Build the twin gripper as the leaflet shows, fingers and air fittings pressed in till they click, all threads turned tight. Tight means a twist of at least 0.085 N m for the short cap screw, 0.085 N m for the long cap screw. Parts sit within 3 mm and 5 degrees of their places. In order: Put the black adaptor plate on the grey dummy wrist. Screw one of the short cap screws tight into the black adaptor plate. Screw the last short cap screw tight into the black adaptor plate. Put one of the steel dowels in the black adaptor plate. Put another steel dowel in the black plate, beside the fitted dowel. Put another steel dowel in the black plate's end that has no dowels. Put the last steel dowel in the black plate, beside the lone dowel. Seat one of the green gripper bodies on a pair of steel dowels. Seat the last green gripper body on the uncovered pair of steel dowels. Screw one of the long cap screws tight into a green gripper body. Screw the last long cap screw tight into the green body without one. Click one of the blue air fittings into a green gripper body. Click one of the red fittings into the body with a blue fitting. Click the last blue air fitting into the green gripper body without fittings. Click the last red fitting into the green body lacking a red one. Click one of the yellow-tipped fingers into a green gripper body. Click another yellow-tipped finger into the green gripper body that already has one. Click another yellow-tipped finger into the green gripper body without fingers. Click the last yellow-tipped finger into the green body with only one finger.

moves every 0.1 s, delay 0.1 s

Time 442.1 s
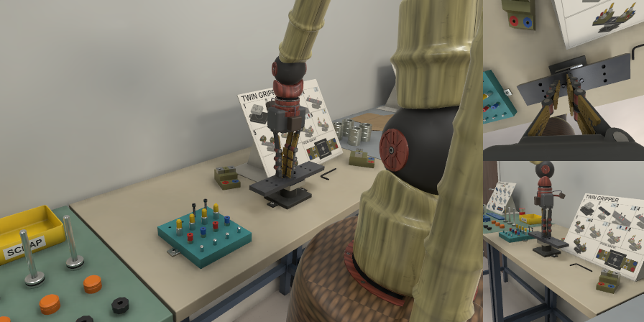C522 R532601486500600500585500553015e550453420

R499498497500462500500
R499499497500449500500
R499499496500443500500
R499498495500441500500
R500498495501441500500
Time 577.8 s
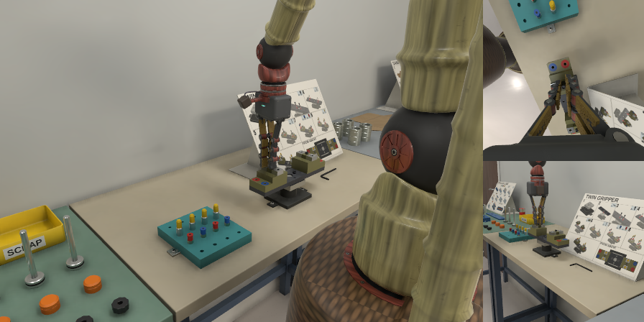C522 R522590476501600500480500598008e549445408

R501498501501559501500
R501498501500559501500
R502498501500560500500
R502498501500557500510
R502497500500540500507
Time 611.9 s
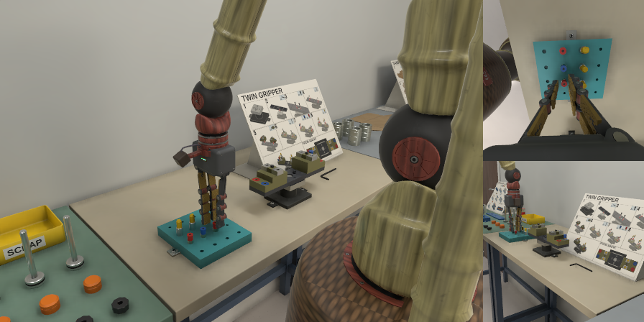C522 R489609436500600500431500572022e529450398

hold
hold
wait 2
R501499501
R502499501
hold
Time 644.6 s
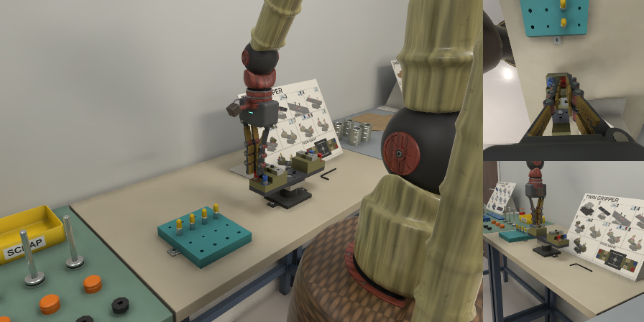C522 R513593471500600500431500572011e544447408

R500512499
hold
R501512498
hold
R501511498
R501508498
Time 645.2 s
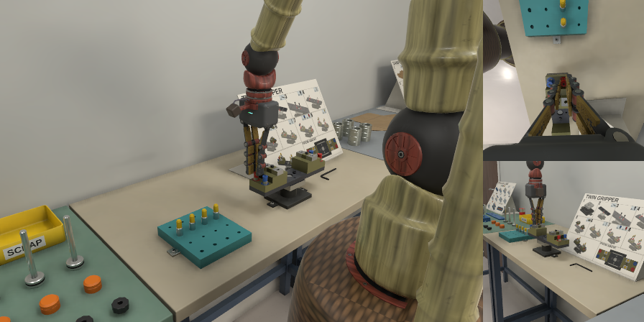C522 R513593471500600500431500572011e544447409

R501505498
R501502498
R501500498
R501499498
R501498498500500500510
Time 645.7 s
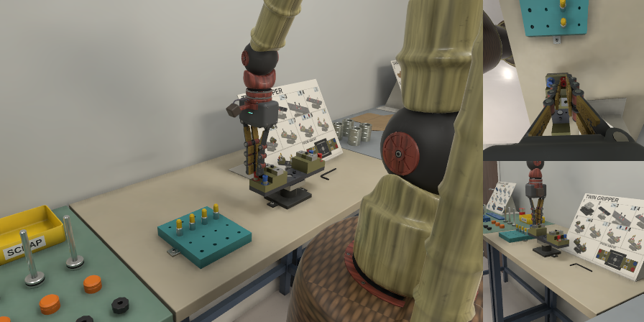C522 R513593472500600500431500572011e544447408

R501498498500500500508
hold
hold
hold
R500498499
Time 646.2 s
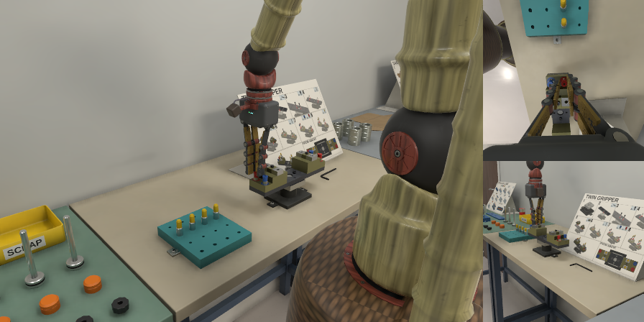C522 R513593471500600500431500572019e545446408

hold
hold
hold
R500489498
R498481496500500500503
R490481490
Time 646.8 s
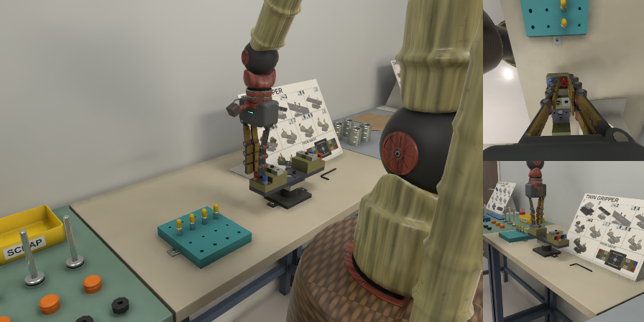C522 R513589471500600500431500572019e545445405

R482488482
R470500473
R462510466
R459517463
R461520464
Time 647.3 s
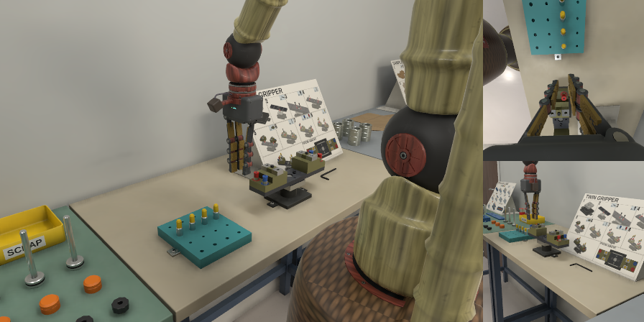C522 R499590459501600500431500572022e539445400

R470527472
R481533481
R491531491
R498524497
R501513499
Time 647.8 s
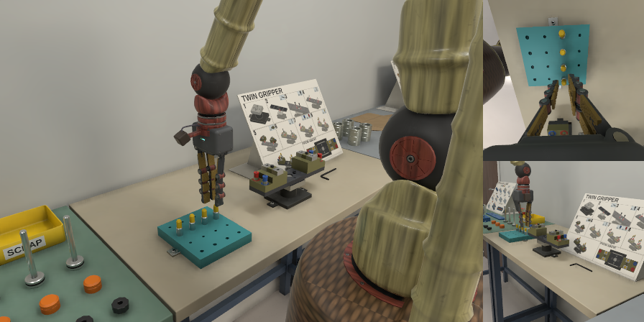C522 R487605449501600500431501572022e528452404

R502504499
R501499500
hold
hold
hold
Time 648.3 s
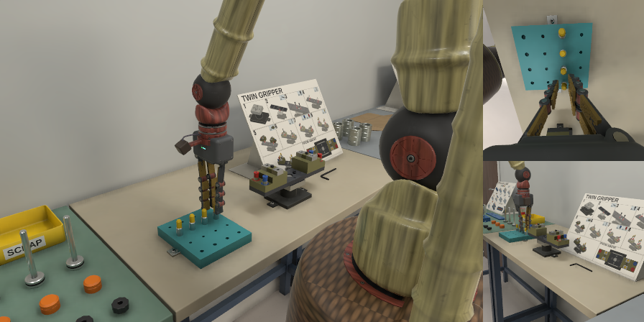C522 R487607449500600500431500572022e528452405

hold
R501499500
R502499500
hold
hold
hold
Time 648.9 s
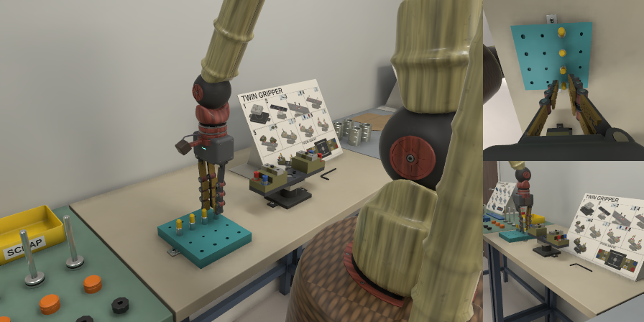C522 R487607449500600500431500572022e528452405

R500499500500500500478
hold
R500498499
hold
hold
hold
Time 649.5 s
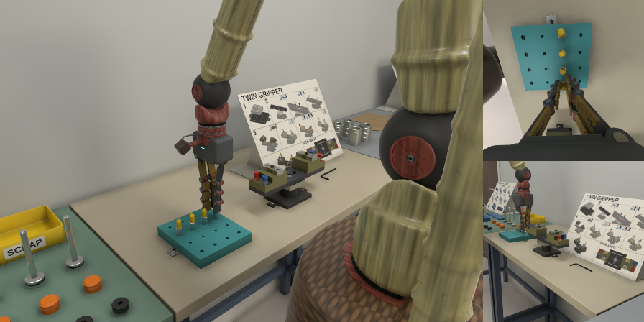C522 R487607449500600500431500572011e528452405

hold
hold
R501490500
R501480500
R505465503
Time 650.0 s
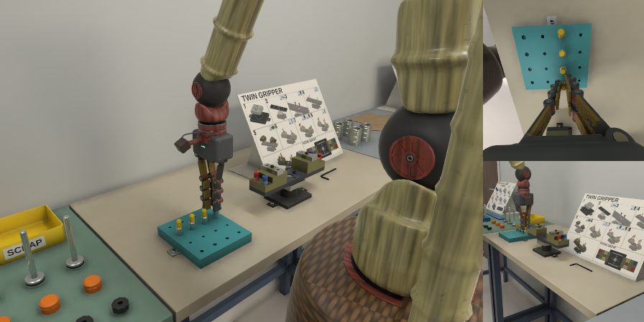C522 R487602449500600500431500572010e530450403

R510455508
R519454517
R528461526
R535471533
R539478537
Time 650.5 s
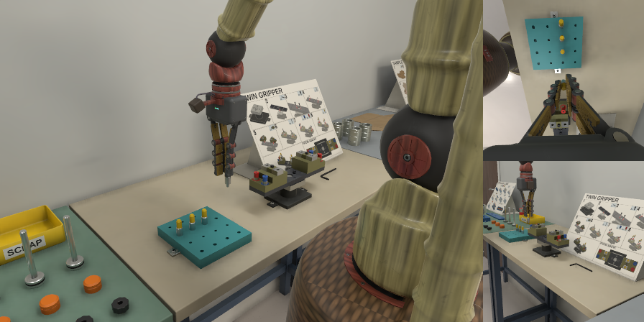C522 R500583461499600500431500572010e542442397

R541483538
R541483538
R541482537
R541482536
R541482537
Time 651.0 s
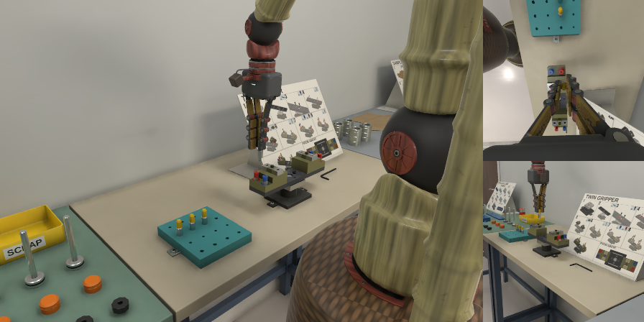C522 R518575479499600499431500572010e550441402

R541483537
R540483537
R540484536
R537492533
R532502529
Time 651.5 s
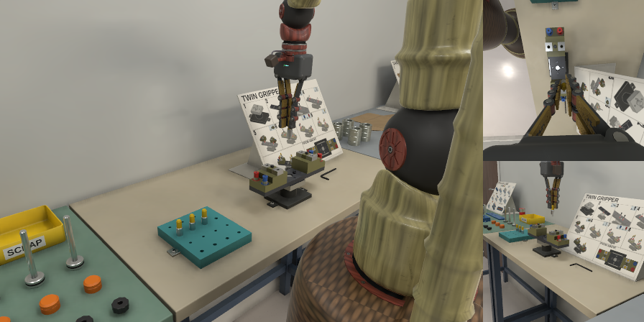C522 R539568498499600499431500572010e557443411

R523516520
R514525512
R506526504
R502520500
R500511498501500499500
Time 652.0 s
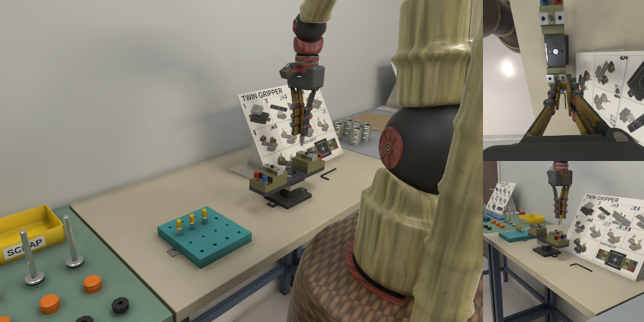C522 R546580505500600499431500572010e558448420

R500503498
hold
hold
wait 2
R500498498
R500498497
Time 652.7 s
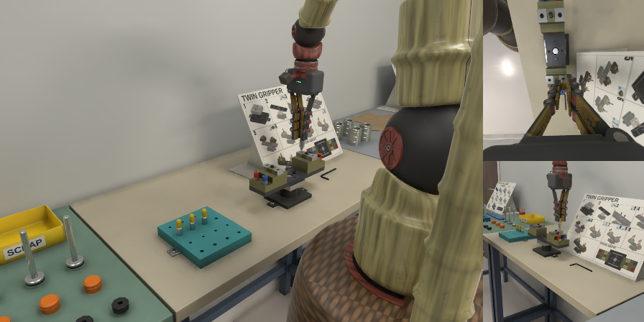C522 R546580505500600500431500572010e558449421

hold
hold
hold
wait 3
R500499498
R500500498
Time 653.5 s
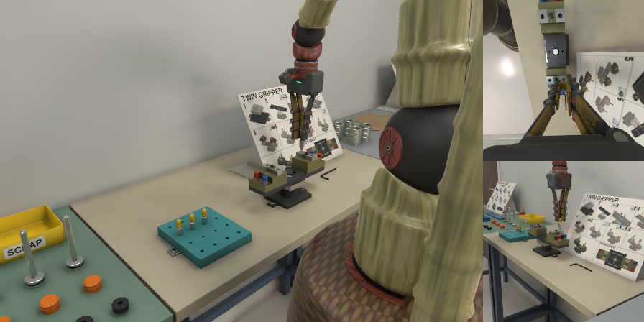C522 R546580504500600500431500572010e557449421

R500502498
R501503499
R501504499
R500503499
R500503498
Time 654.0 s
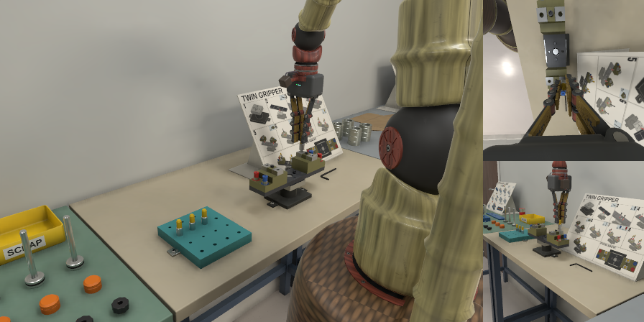C522 R546583504500600500431500572010e557450422

R500503498
R500503498
hold
hold
R500502499
R500504499
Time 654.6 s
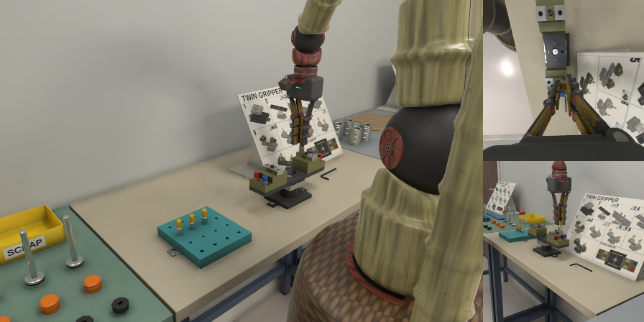C522 R546584504501600500431500572010e557450422

R500507499
R500509498
R500509498500500501500
hold
hold
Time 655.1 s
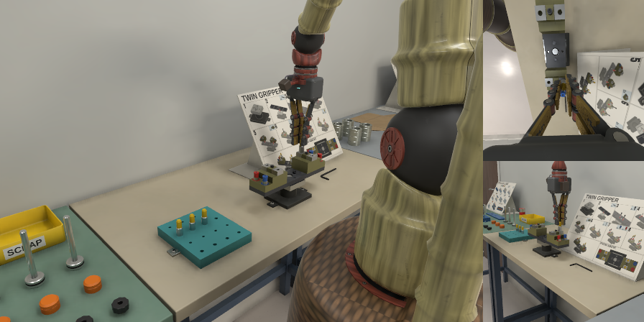C522 R546584504500600500431500572010e557451423

R500506498
R500503498
R500501498
R500500498
R500499498
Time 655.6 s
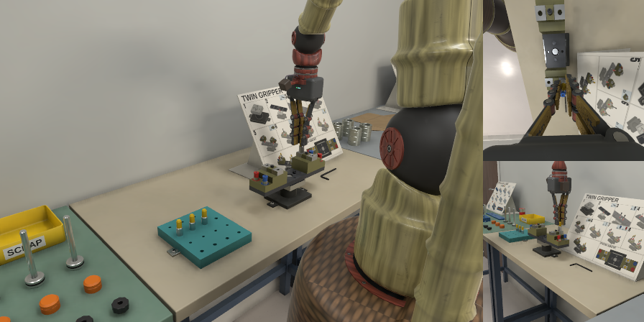C522 R546584504500600500431500572010e557450423

R500498498500500500510
R500497498500500500509
hold
hold
hold
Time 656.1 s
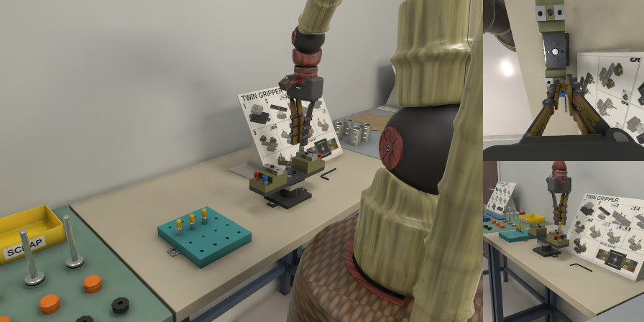C522 R546584504500600500431500572020e557450422

hold
hold
hold
R500490499
R500481498
R497468495
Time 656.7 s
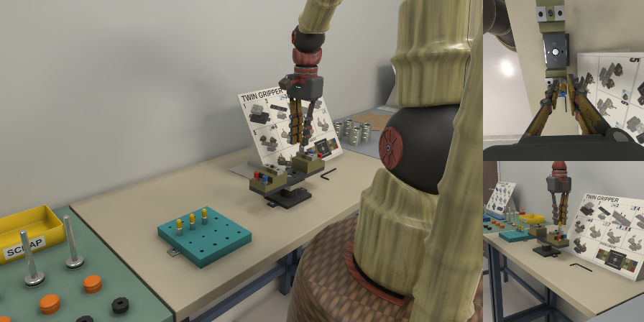C522 R546582504500600500431500572019e558449420

R492462489
R482468481
R473483473
R467499468
R464509465
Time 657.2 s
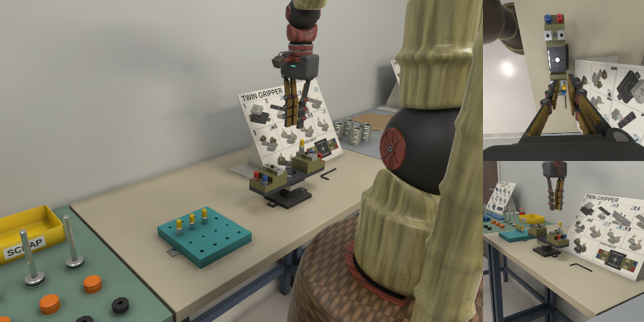C522 R537569495500600500431500572019e555442408

R462513463
R462514462
R463514461
R462514462
R462514462
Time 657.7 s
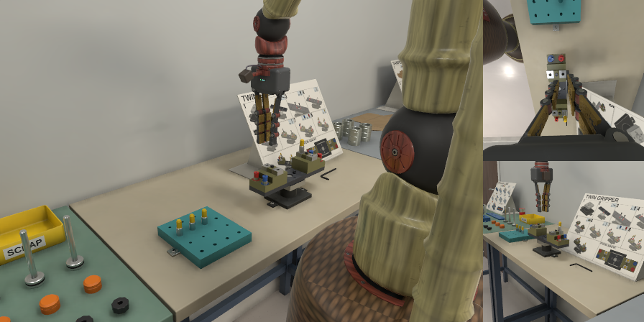C522 R517576476501600500431501572019e548441401

R462514462
R462514463
R462515462
R462514463
R463516463
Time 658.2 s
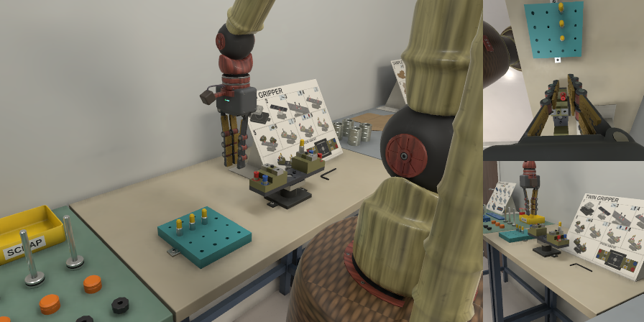C522 R496585457502600501431501572019e540443397

R466523466
R471530470
R480534480499500502500
R489535489
R496529496
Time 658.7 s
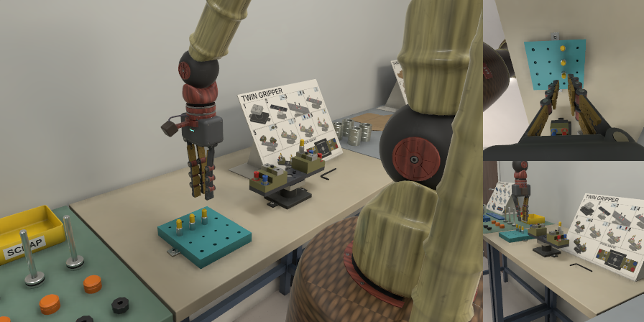C522 R481599443501600500431501572019e528449399

R500521499
R502510500
R502503499
hold
R501499500
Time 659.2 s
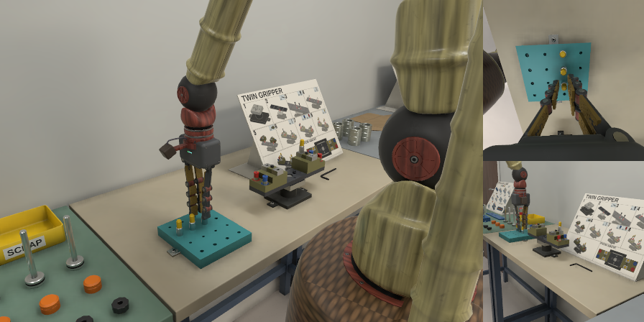C522 R480607442500600500431500572019e525452401

hold
hold
hold
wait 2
R502499501
hold
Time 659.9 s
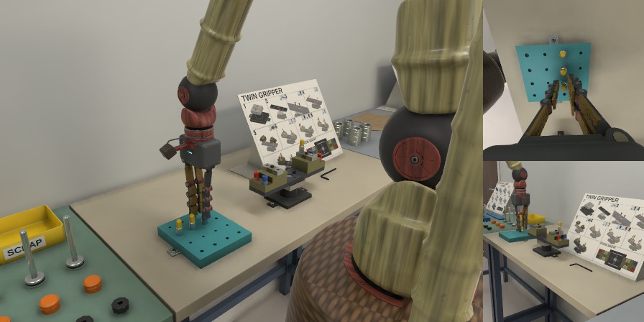C522 R481607442500600500431500572019e525452402

hold
hold
R501498499500500500481
hold
hold
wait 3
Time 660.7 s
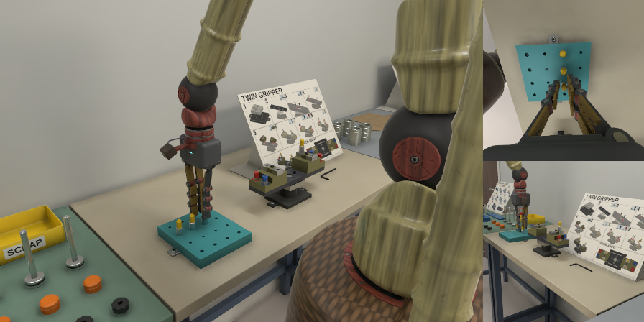C522 R481607442500600500431500572012e525452402

hold
hold
hold
hold
hold
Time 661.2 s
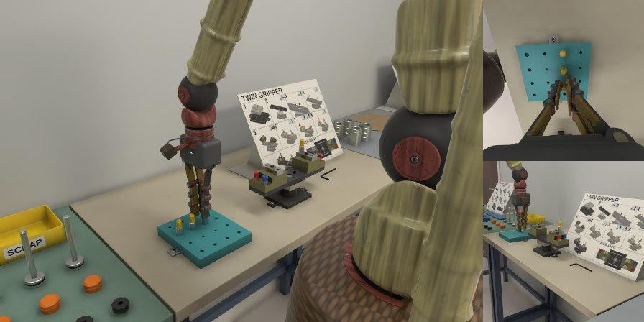C522 R481607442500600500431500572010e525452402

hold
R501491500
R502480501
R506465503
R511456506
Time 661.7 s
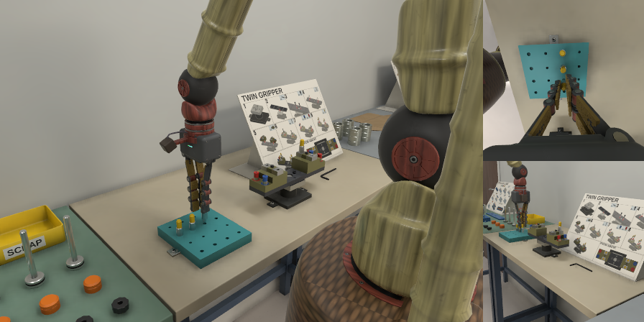C522 R481600443500600500431500572010e529448398

R520455514
R530462522
R538472529500500499500
R542480533
R544484533
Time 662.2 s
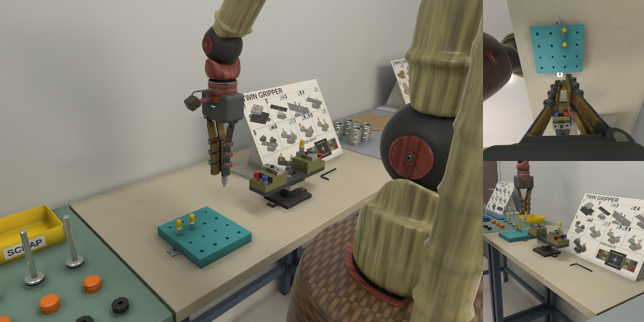C522 R497583454499600500431499572010e543441394

R544485533
R544484533
R544484532
R544484532
R544485532
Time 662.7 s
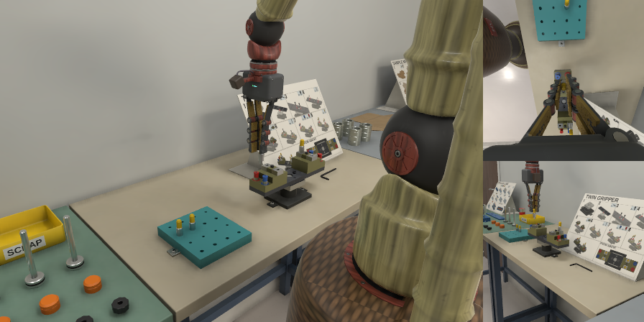C522 R521574473499600500431499572010e552439397

R544484532
R544484532
R544485532
R543486532
R540495529
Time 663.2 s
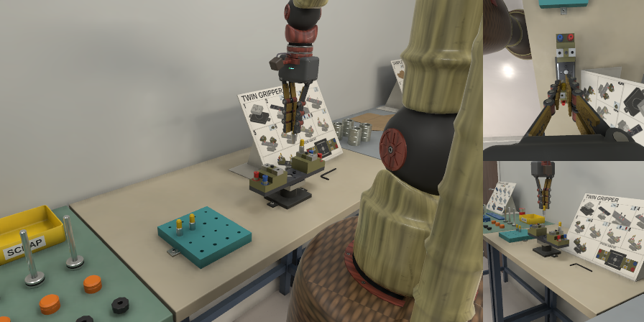C522 R544567490499600500431499572010e558440403

R534506524
R524519516
R514526509
R506525503
R502519500
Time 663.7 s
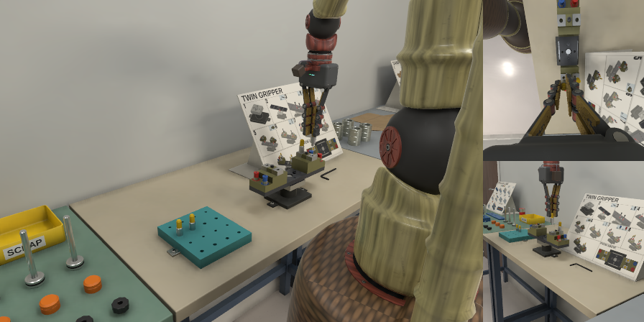C522 R553578497500600500431500572010e561445414

R501510499
hold
R500500499
R500499499
hold
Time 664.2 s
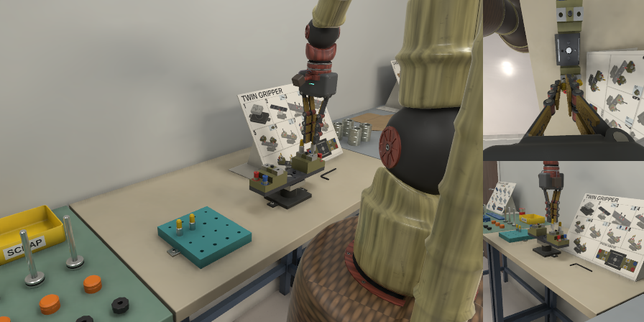C522 R553580497500600500431500572010e561446415

hold
hold
hold
R500498497
R499498497
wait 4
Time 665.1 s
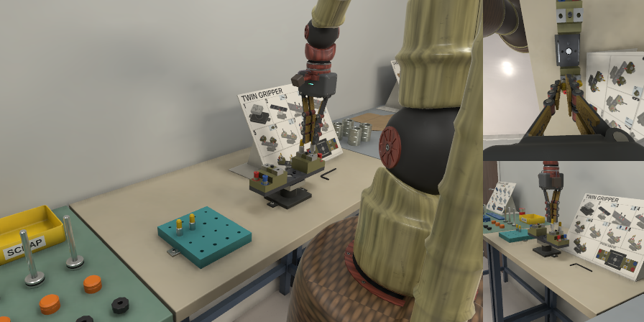C522 R552580497500600500431500572010e561446415

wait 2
R501499498
R501501498
R501503498
R500503499
R500503499
R500503499
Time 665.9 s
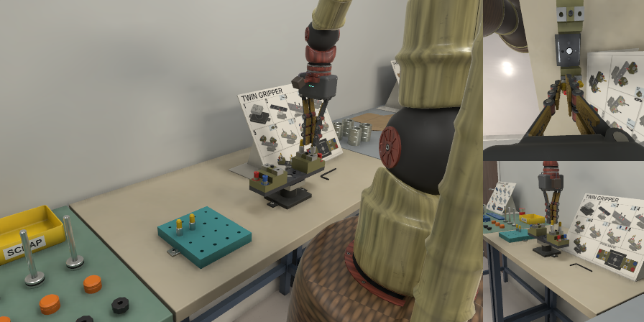C522 R552582497500600500431500572010e561446416

R501504498
R501504498
R500502498
hold
hold
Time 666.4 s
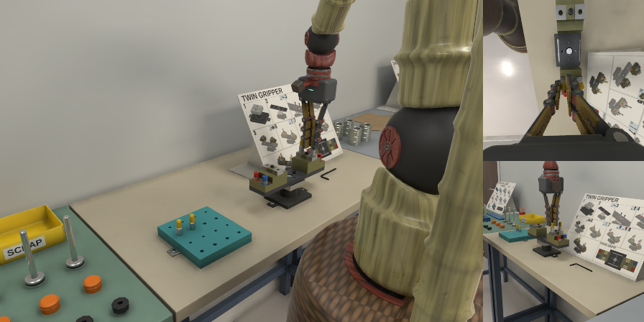C522 R552584497500600500431500572010e560447417

R501503499
R501505499
R501507498
R500509498
R501509498
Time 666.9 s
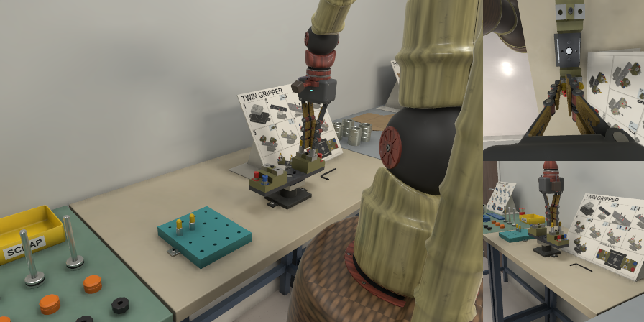C522 R552584497500600501431499572010e560447417

hold
hold
R501506498
R502503498
R502502498
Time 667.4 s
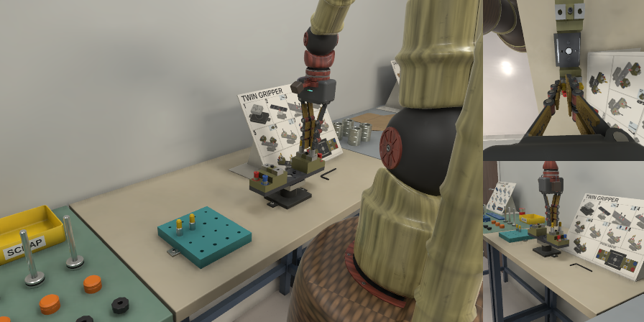C522 R552584497500600501431499572010e560447417

R502500498
R501499498
R501498498500500500510
R501498498500500500509
hold
